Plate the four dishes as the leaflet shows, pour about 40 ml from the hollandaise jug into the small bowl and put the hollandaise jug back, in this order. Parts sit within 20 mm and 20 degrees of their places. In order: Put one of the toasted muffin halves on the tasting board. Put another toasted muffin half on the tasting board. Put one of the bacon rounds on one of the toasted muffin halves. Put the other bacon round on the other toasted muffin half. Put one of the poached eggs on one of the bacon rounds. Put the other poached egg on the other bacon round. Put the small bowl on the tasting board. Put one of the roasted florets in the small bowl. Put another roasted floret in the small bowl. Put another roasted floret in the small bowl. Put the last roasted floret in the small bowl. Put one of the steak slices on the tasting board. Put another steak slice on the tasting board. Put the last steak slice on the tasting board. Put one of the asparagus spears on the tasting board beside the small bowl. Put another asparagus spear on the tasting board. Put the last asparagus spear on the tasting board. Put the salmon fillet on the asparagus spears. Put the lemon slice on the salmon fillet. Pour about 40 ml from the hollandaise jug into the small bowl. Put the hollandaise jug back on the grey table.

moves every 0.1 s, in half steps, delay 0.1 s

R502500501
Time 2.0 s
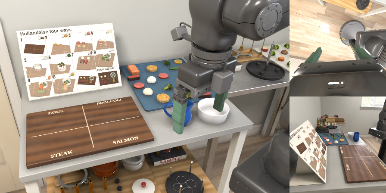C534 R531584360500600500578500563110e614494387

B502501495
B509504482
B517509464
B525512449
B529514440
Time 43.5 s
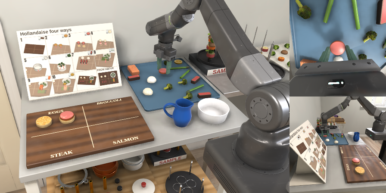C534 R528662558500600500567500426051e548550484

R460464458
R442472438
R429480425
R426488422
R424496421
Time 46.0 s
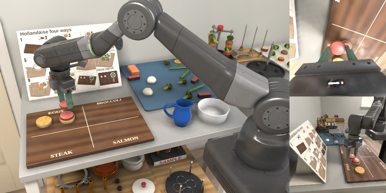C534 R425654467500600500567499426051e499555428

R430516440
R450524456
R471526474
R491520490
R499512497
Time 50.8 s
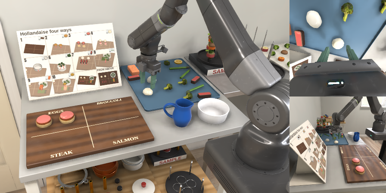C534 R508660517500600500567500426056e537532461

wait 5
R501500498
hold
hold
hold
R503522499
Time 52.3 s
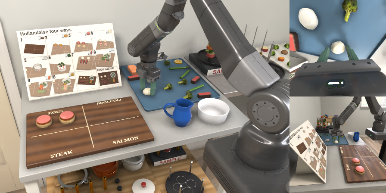C534 R508669517500600500567500426056e534538465

hold
hold
R501498498500500500488
hold
hold
hold
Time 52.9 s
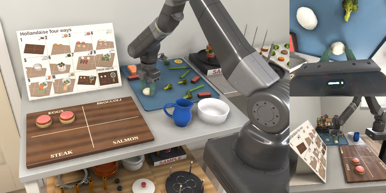C534 R508669517500600500567500426045e534538465

hold
R503500499499500502497
R503500499499500502496
R503500499500500500500
hold
hold
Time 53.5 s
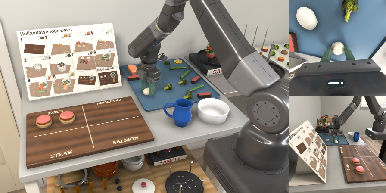C534 R508669517500600500567500426041e534538465

hold
R503498499
R503498499500500500503
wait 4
R501498498500500500497
R501498498500500500509
hold
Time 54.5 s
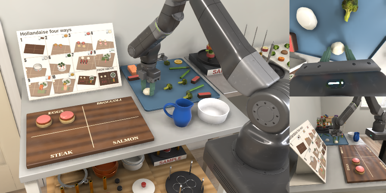C534 R508669517500600500567500426044e534538465

hold
R502498501500500500490
hold
hold
hold
R503498499502500501505
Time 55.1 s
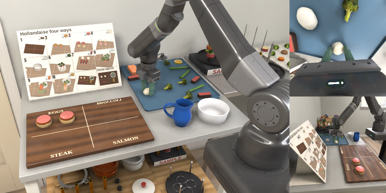C534 R508669517500600500567500426037e534539465

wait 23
R503500499
hold
hold
R503496499
R503490499
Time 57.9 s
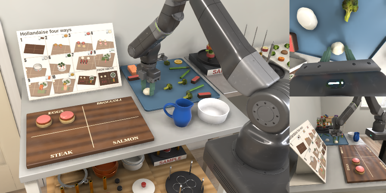C534 R508669517500600500567500426043e534538465

R501484498
R501480498
R503476499
R503474499
R503482499
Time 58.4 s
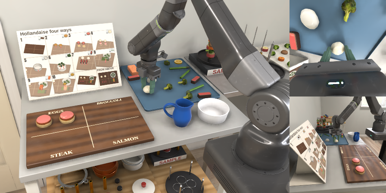C534 R508665517500600500567500426043e535536464

hold
hold
R492482493
R480466484
R457462467
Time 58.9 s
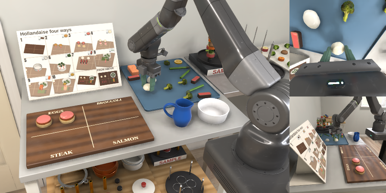C534 R507662517500600500567500426043e536534462

R437470451
R423480442
R418488438
R414494437
R414496437
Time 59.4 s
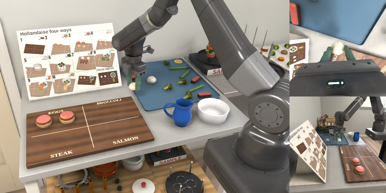C534 R490656504500600501567500426043e529531451

R416498438
R418498438
R418498438
R416498438
R416500438
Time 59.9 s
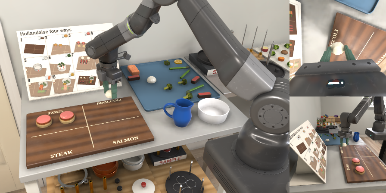C534 R466655487500600501567500426043e518535441

R416500438
R416498438
R416500438
R421504441
R428506446
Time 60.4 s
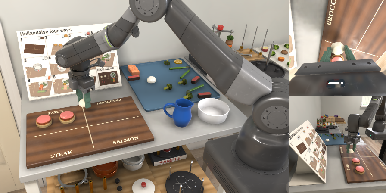C534 R442656470501600500567500426043e507543430

R447510459
R465514472
R484514486
R498510495
hold
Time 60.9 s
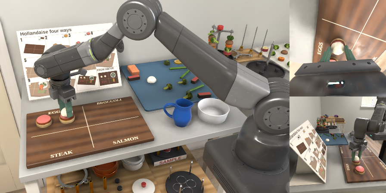C534 R429659461500600500567500426043e500552425

hold
hold
R502498501500500500509
hold
hold
hold
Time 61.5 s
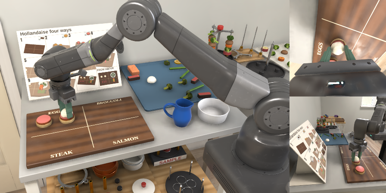C534 R429660461500600500567500426043e500552425

hold
hold
R503472499
R506446502
R527446520
R550464544
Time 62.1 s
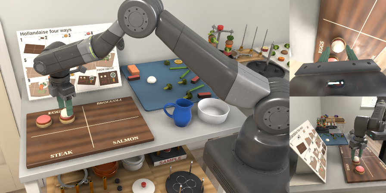C534 R429654461500600500567500426052e501549425

R568478563
R578486571
R581492574
R581496574
R583498575
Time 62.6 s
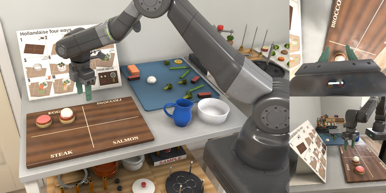C534 R447649478500600500567500426052e511539434

R583498575500500500503
R581498574
R581498574
R583498577
R583498577
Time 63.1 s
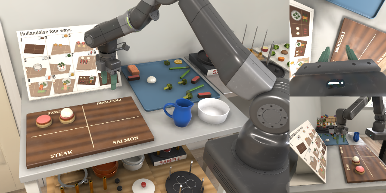C534 R469649499500600500567500426052e521534446

R581496576
R579496576
R581498576
R580500578
R577500579
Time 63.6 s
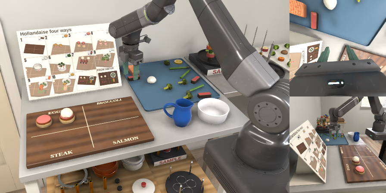C534 R491649520500600500567500426055e532534459

R573502580
R572516577
R564532570
R544544548
R523546523
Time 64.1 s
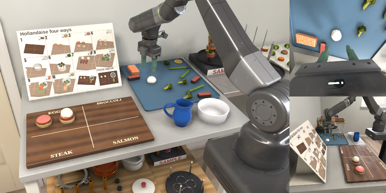C534 R510653542500600500567500426055e540540472

R508530507
R502510501
R501500498
hold
hold
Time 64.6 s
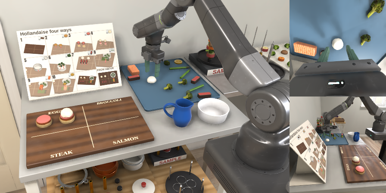C534 R513660545500600500567500426055e541545476

R501522498
R503544499
R503546499
R500532500
R501516498
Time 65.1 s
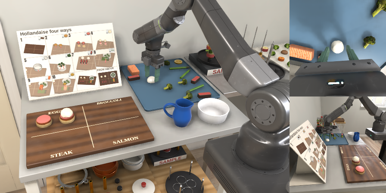C534 R513667545500600500567500426055e539549478

hold
hold
R501498498500500500488
hold
hold
hold
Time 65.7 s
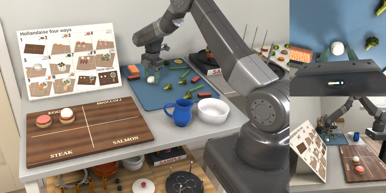C534 R513670545500600500567500426055e539551479

hold
hold
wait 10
R503494499
R503488499
R503484499
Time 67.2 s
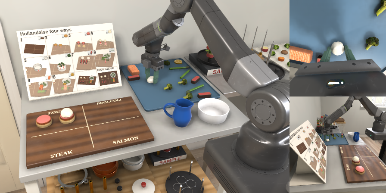C534 R513669545500600500567500426044e539551479

R501482498
R501476498
R501474498
R503482499
hold
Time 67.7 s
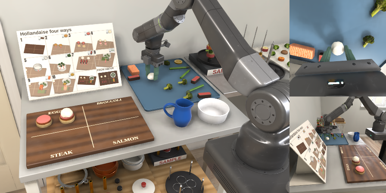C534 R513664545500600500567500426044e540547477

hold
hold
R499478497
R493456491
R476442472
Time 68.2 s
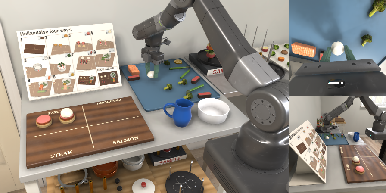C534 R513660545500600500567500426044e540546477

R458442451
R443458434
R431478426
R426494422
R426498422
